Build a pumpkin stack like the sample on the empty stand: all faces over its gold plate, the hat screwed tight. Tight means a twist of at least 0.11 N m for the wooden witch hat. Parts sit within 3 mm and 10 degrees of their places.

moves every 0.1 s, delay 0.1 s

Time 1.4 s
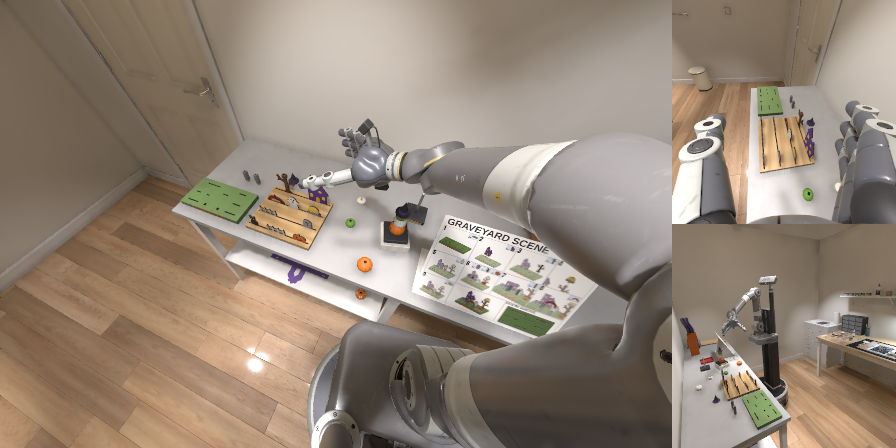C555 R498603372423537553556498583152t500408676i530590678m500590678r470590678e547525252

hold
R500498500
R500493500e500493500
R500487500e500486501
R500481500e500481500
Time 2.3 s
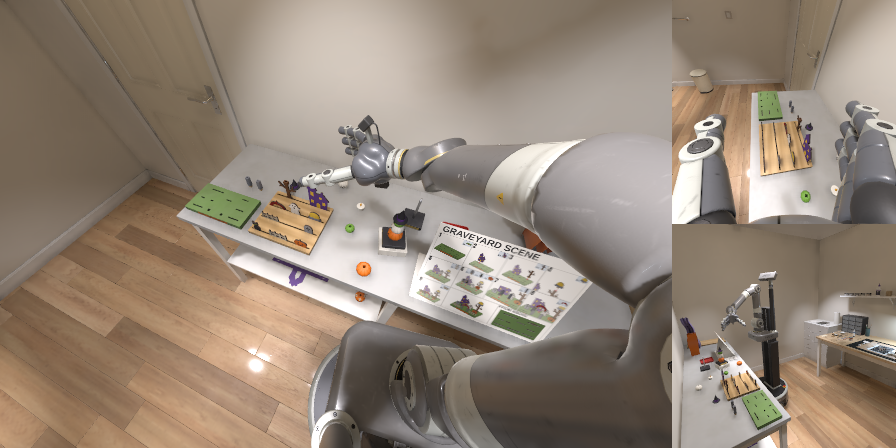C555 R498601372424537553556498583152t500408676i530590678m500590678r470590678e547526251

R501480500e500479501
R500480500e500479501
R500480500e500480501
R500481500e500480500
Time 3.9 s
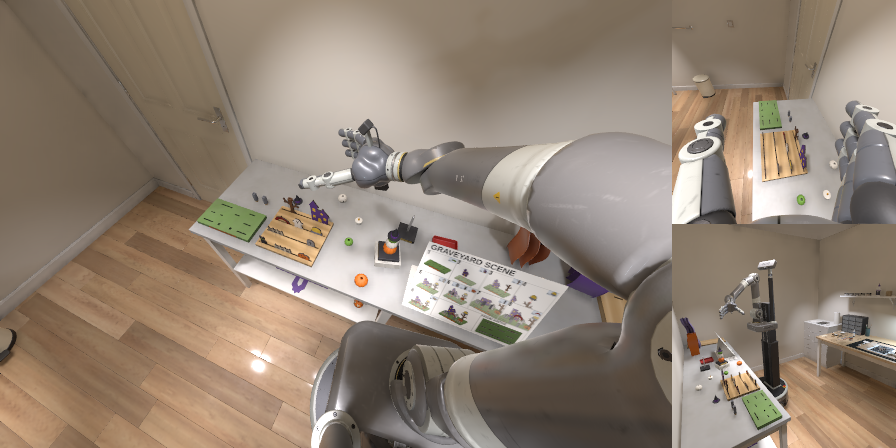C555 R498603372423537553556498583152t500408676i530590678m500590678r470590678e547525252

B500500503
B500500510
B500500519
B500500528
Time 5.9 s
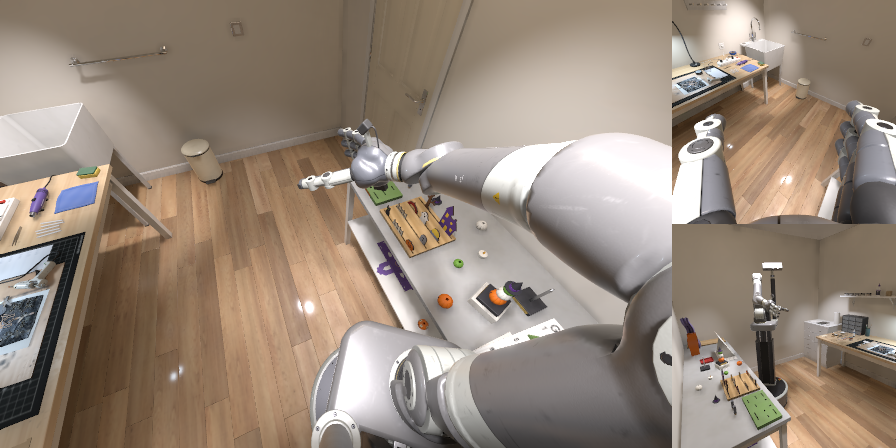C555 R497603372423537553556498583152t500408676i530590678m500590678r470590678e547525252

B500500562
B500500556
B500500549
R501500500 B500500541
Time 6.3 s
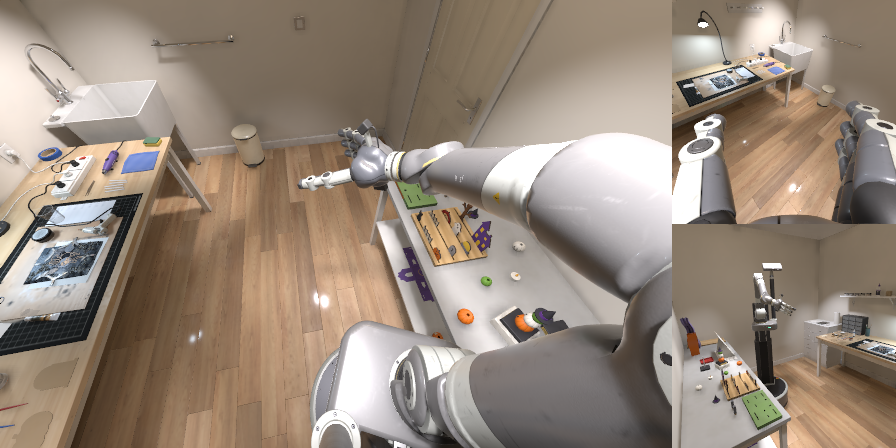C555 R497603372424537553556498583152t500408676i530590678m500590678r470590678e547525252

B500500533
B500500524
R501500500 B500500516
R502500500 B500500507
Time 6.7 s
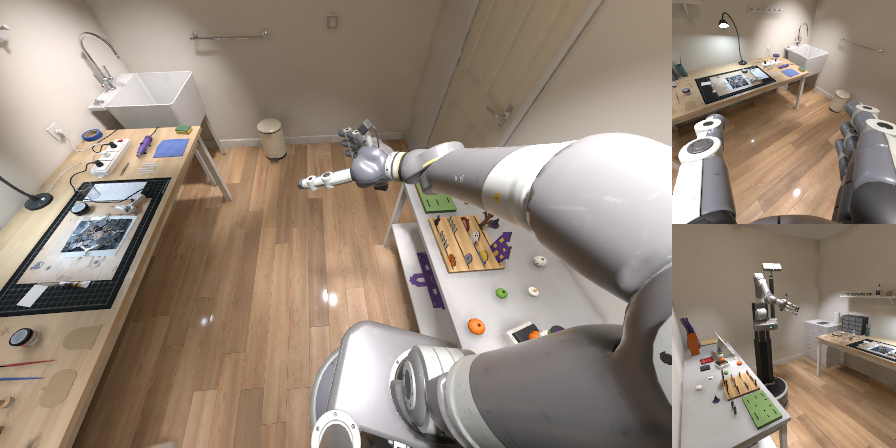C555 R498603372424537553556498583152t500408676i530590678m500590678r470590678e547525252

B500500502
B500500501
B500500503
B500500505
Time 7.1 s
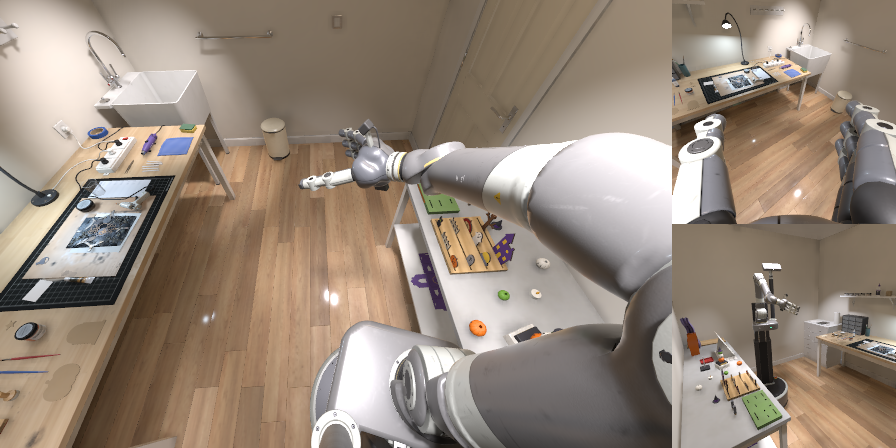C555 R498603372423537553556498583152t500408676i530590678m500590678r470590678e547525252

B500500506
B500500508
B500500509
B500500510
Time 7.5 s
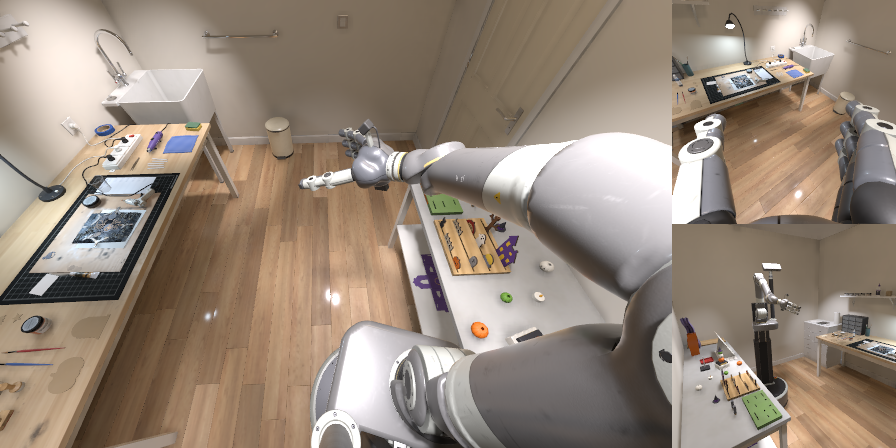C555 R498603372423537553556498583152t500408676i530590678m500590678r470590678e547525252

B500500512
B500500513
B500500514
B500500514
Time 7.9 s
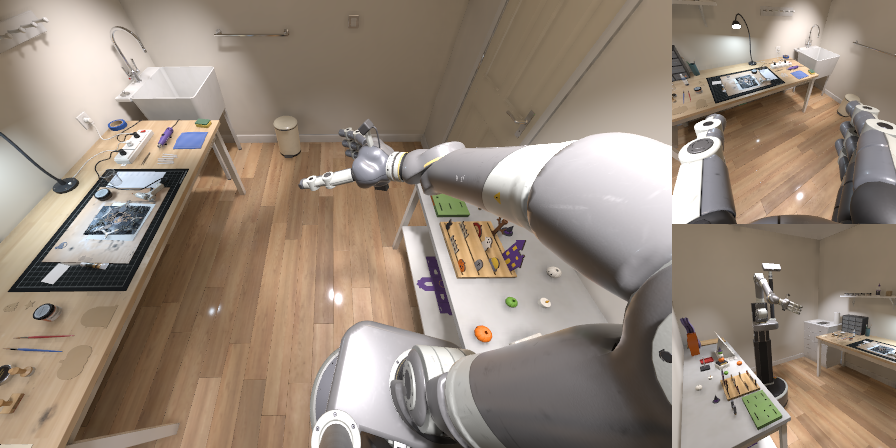C555 R498603372423537553556498583152t500408676i530590678m500590678r470590678e547525252

B500500515
B500500516
B500500517
B500500517
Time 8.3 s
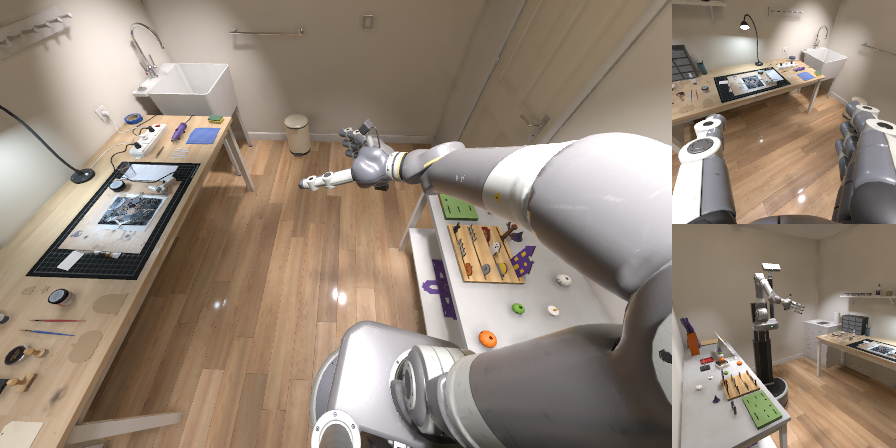C555 R498603372423537553556498583152t500408676i530590678m500590678r470590678e547525252

B500500517
B500500517
B500500518
B500500518
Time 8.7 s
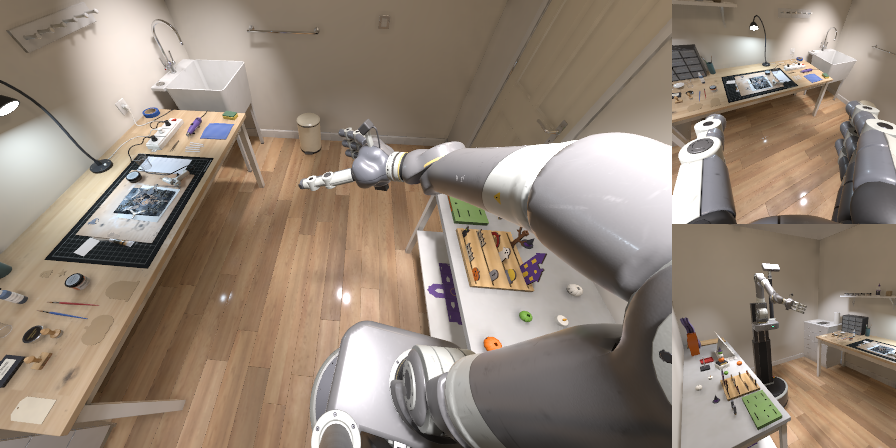C555 R498603372423537553556498583152t500408676i530590678m500590678r470590678e547525252

B500500517
B500500516
B500500516
B500500516
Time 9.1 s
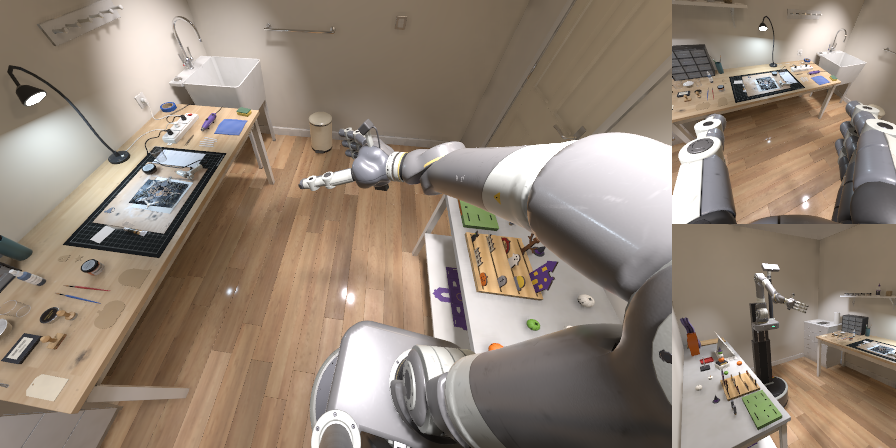C555 R498603372423537553556498583152t500408676i530590678m500590678r470590678e547525252

B500500515
B500500514
B500500513
B500500511
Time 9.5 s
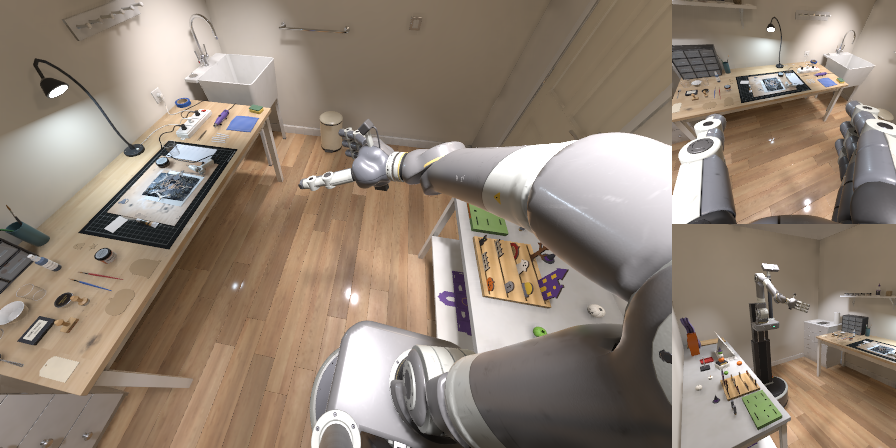C555 R498603372423537553556498583152t500408676i530590678m500590678r470590678e547525252

B500500510
B500500509
B500500508
B500500507
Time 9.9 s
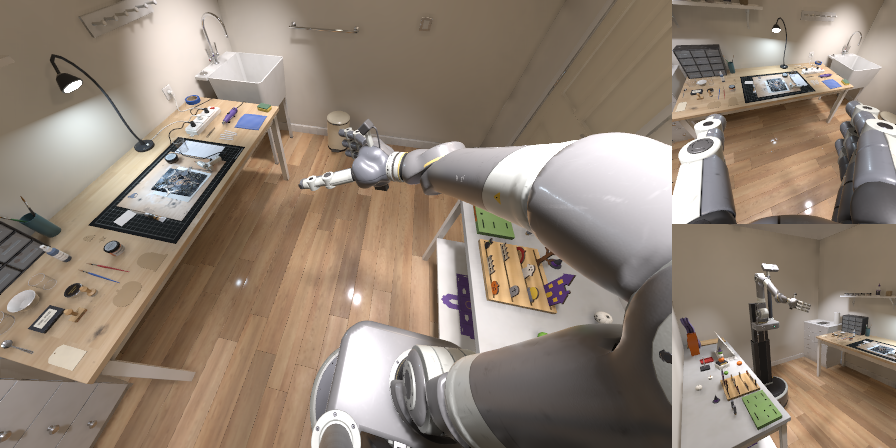C555 R498603372423537553556498583152t500408676i530590678m500590678r470590678e547525252

B500500505
B500500504
hold
hold
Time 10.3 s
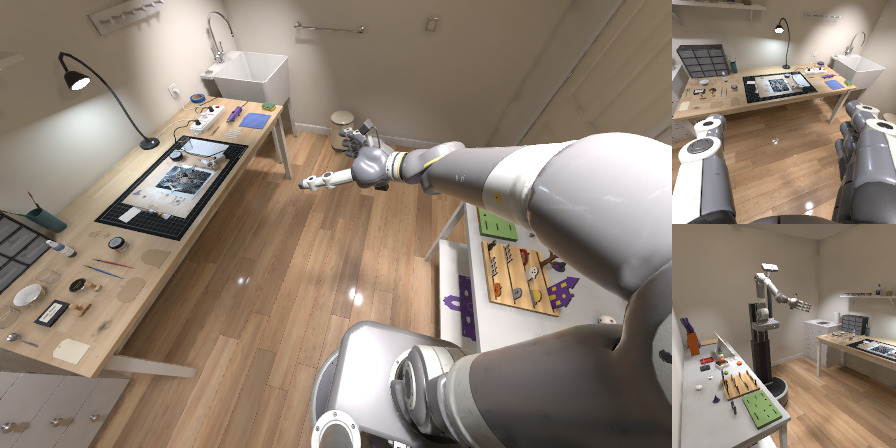C555 R498603372423537553556498583152t500408676i530590678m500590678r470590678e547525252

hold
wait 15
B499500500
B491500501
B479500504
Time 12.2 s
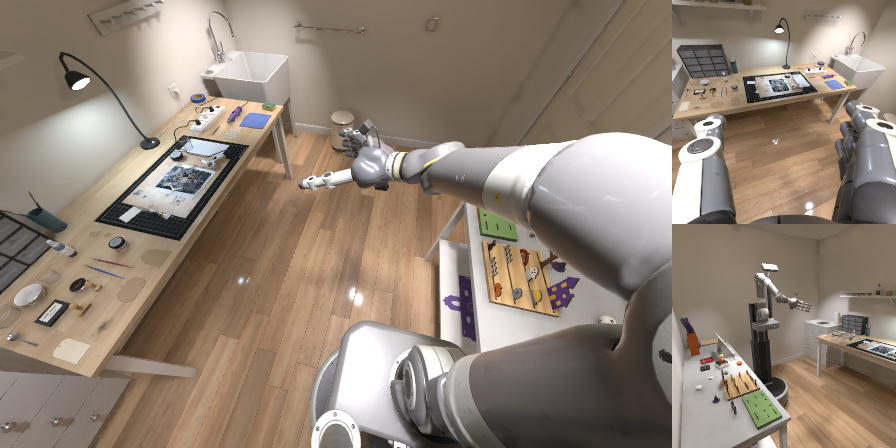C555 R498603372423537553556498583152t500408676i530590678m500590678r470590678e547525252

B467500506
B456500508
B447500510
B442499511
